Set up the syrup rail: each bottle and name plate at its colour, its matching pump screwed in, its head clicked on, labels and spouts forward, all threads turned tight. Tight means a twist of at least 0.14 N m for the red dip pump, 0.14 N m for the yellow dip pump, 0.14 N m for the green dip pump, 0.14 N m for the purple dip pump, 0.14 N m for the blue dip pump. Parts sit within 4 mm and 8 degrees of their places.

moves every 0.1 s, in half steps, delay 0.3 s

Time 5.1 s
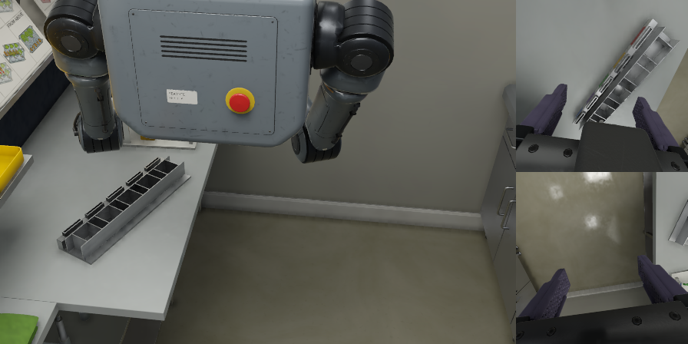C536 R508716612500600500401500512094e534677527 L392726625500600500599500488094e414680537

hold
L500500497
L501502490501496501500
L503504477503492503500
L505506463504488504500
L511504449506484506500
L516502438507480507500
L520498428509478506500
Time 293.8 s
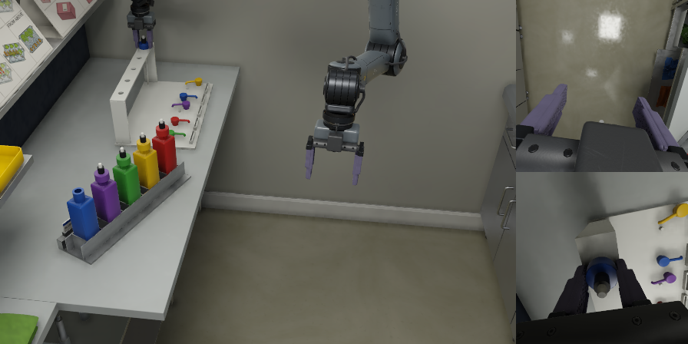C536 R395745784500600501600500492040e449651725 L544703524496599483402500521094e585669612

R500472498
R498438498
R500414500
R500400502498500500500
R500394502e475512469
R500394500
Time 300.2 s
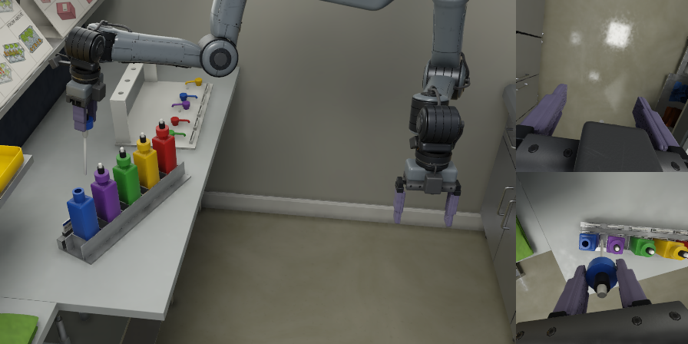C536 R395698568483599502524502597040e475665603 L588703488499599483400500507094e616669581

R499502497
hold
hold
hold
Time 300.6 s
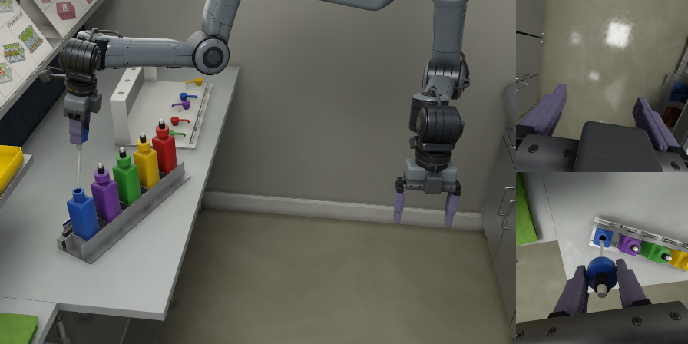C536 R394699558481598502508500600040e470663603 L588703488499599483400500507094e616669581

hold
R498498499
hold
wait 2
R494526504501500496500
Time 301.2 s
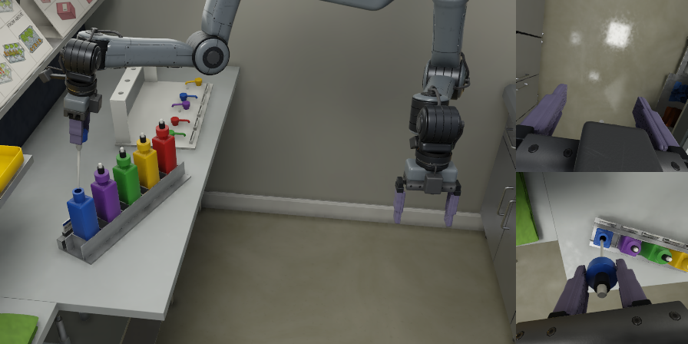C536 R394699558481598501508500600040e470663603 L588703488499599483400500507094e616669581

R487556506500500494500
R477574505498500487500
R470584502496500480500
R470590500494500479500
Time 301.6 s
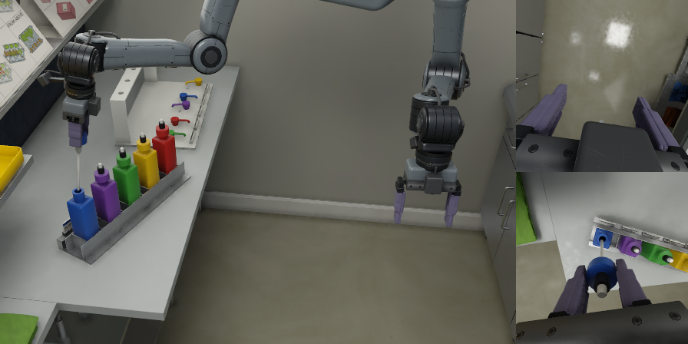C536 R393703559483598502508499600040e468663604 L588703488499598483400500507094e616669581

R478590501491500482500
R487582500491500490500
R495570496492500497500
R499558496
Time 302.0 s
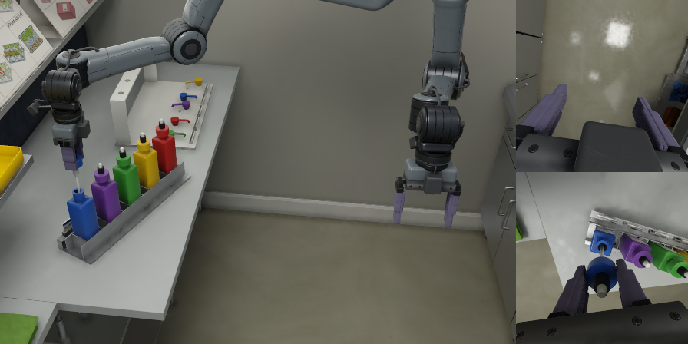C536 R387722559497600500508500600040e455659610 L588703488499599483400500507094e616669581

R499546496
R499532496
R499524497
R500520500502500501500
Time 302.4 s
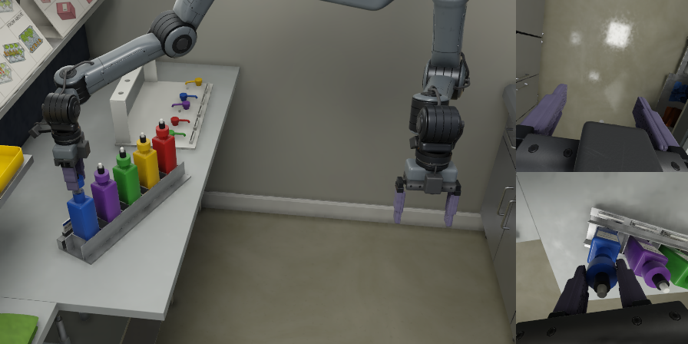C536 R386737559500600496508504600040e448656614 L588703489499599483400500507094e616669581

R499516502504500501500
R501514503504500499500
R501510504504500499500
R499504502
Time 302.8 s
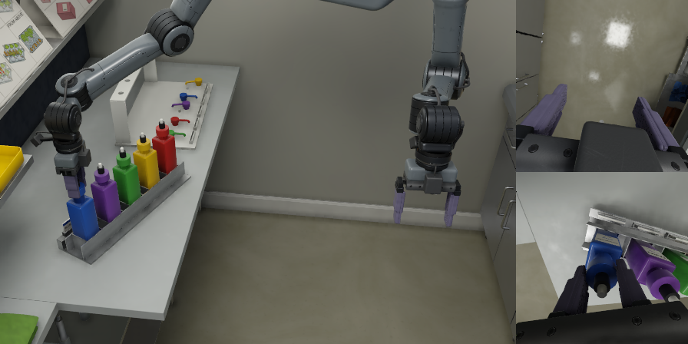C536 R386742559500600497508503600040e447655613 L588703488499599483400500507094e616669581

R501504503502500501500
hold
hold
R501504503502530501500
R501504503502562501500
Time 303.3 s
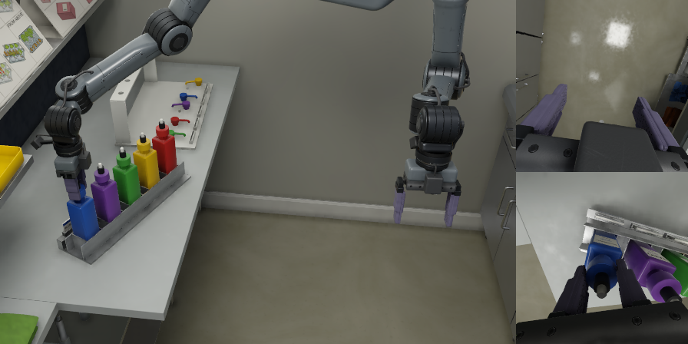C536 R386743559500600499508501600040e446654612 L588703488499599483400500507094e616669581

R501504503502586501500
R501504503501602498500
R501504503501610498500
R503504503502612501500
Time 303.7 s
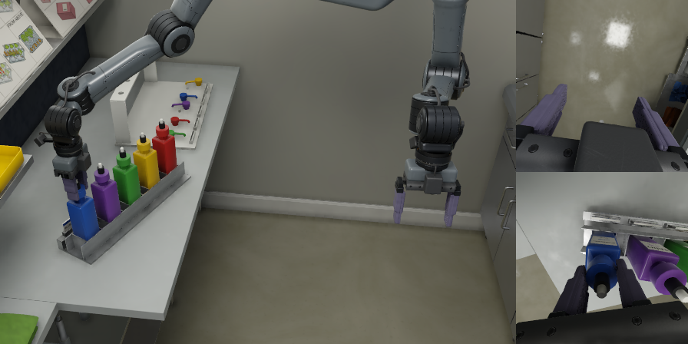C536 R386743559500600500530500595040e448655612 L588703488499599483400500507094e616669581

R503504503502610501500e534514480
R503504503501610498500
R503504503501610498500
R503504503501610498500
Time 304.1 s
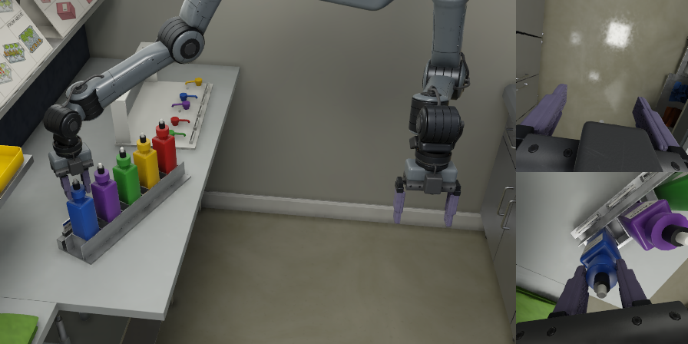C536 R386743559500600500589500545040e454659609 L588703488499598483400500507094e616669581

R504504501501612498500
R504504501501610498500
R504504501501610498500
R504504501500610500500
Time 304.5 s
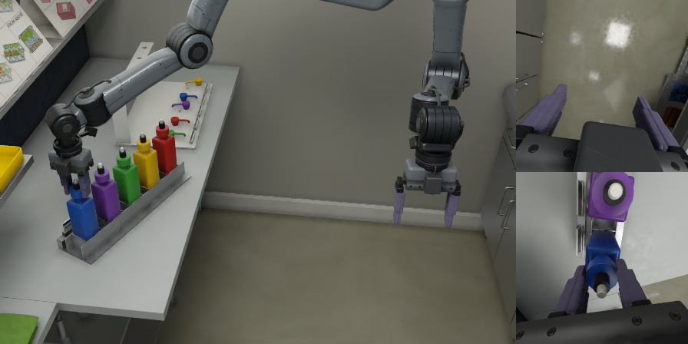C536 R386743560500600500593500464040e459660604 L588703488499598483400500507094e616668581

R504504501500610500500
R504504501501610498500
R502504501501610498500
R504504501500610500500
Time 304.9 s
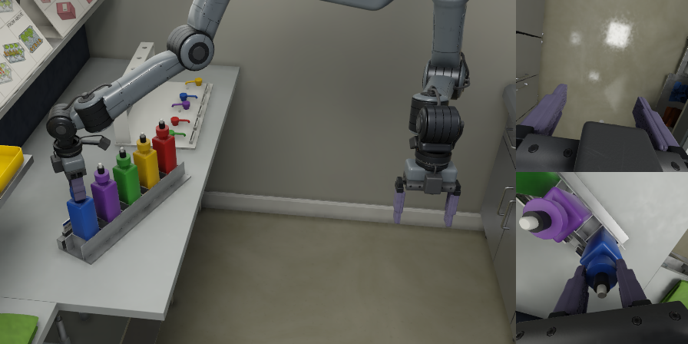C536 R386743559499600500536500407040e461658597 L588703488499598483400500507094e616668581

R503504503500608500500
R503504503500608500500
R502504501500608500500
R502504501500608500500
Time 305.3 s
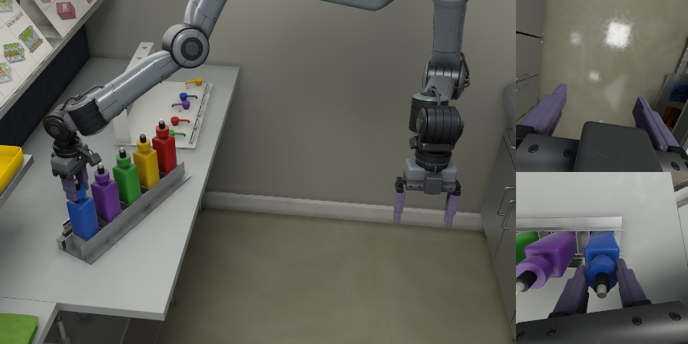C536 R386744559500600500455500411040e458652589 L588703488499598483400500507094e616668581

R504504501500608500500
R503504503500608500500
R501504503500610500500
R502506501500610500500
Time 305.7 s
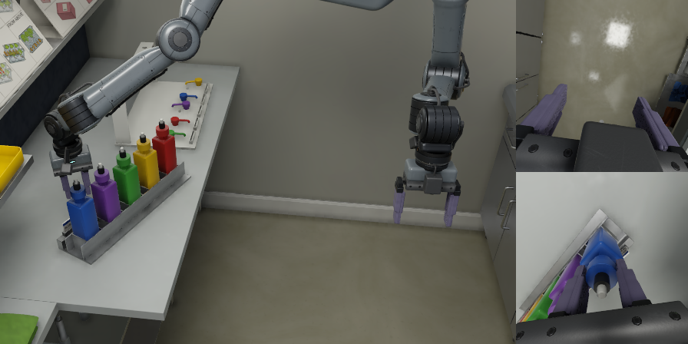C536 R386744559500600500404500473040e454646583 L588703488499598483400500507094e616668581

R502504501500608500500
R504504501500608500500
R504504501500608500500
R501506503500608500500
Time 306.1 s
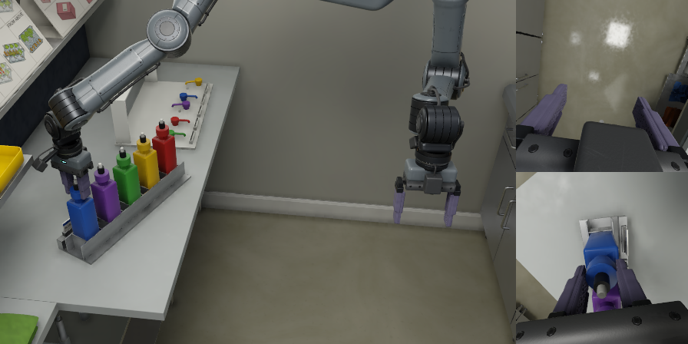C536 R386744560500600500416500554040e450641580 L588703488499598483400500507094e616668581

R501506503500610500500
R503506503500606500500
R503504503500582500500
R503504503501556498500
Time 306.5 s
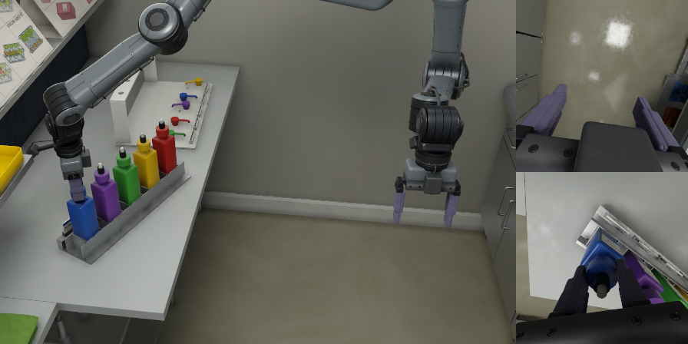C536 R386744559500600500482500598040e447637578 L588703488499598483400500507094e616668581

R501504503501530498500
hold
hold
R503504503500500500513
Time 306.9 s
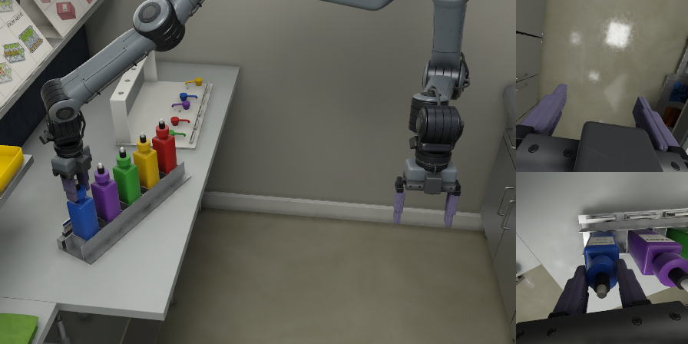C536 R386744559500600500544500590040e445634578 L588703488499598483400500507094e616669581

hold
hold
hold
R497500501502494501500
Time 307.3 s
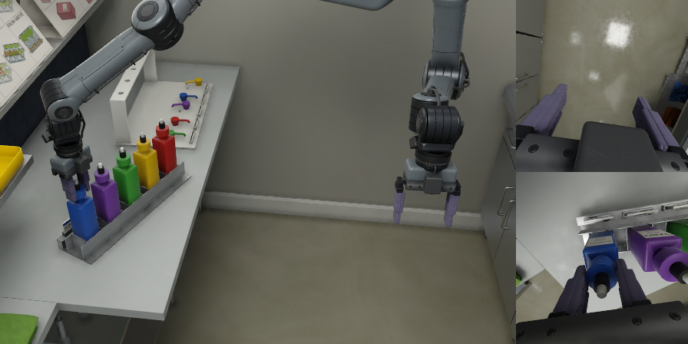C536 R386744559500600500548500588040e445634577 L588703488499599483400500507094e616669581

R496500499500468500500
R498500499500440500500
R499500504500416500500
R500500500500400500500
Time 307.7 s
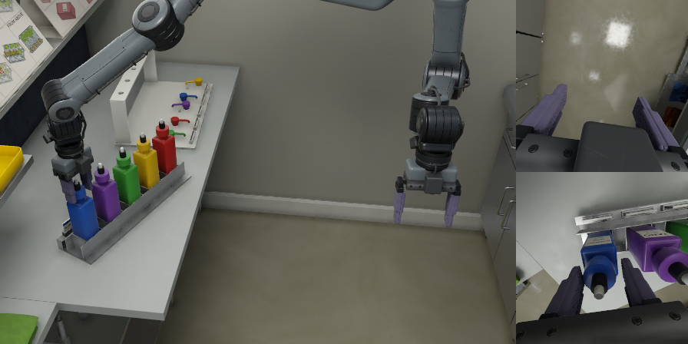C536 R386744560500600500547500588053e445634578 L588703488499599483400500507094e616669581

R500500500500392500500
R500500500500392500500
R500500500500392500500
R500500500498392499500e521524507
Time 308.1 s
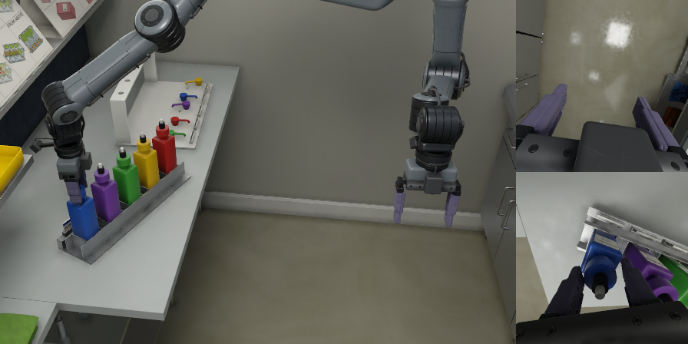C536 R386744560500600500488500599053e446636579 L588703488499599483400500507094e616669581

R500500500498390499500
R500502500500390500500
R499502497499392502500
R500500500500392500500
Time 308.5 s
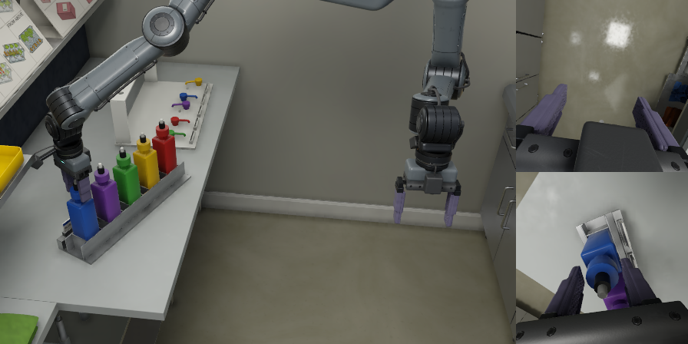C536 R386744560500600500419500558053e450640580 L588703488499599483400500507094e616669581

R502500501500392500500
R497500501498392499500
R499502502498392499500
R497500501500392500500
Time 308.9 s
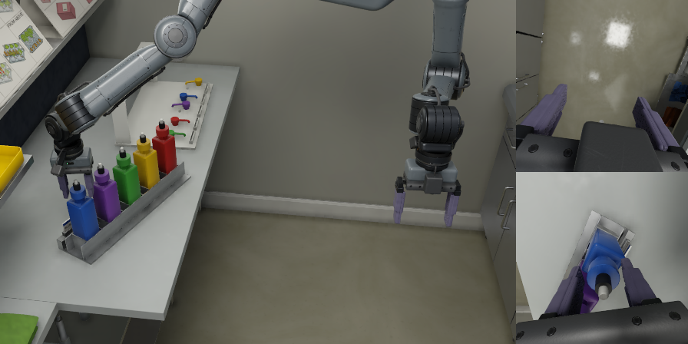C536 R387745560500600501402500479053e454645582 L588703488499599483400500507094e616669581

R500500500500392500500
R500500500500392500500
R500502500500392500500
R500500500498392499500
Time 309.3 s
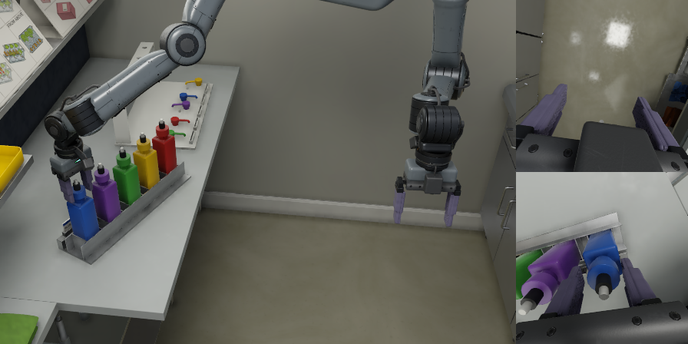C536 R386744560500600500450500413053e457651588 L588703488499599483400500507094e616669581

R500500500498392499500
R500500500498392499500
R500500500498394499500
R497500501500394500500
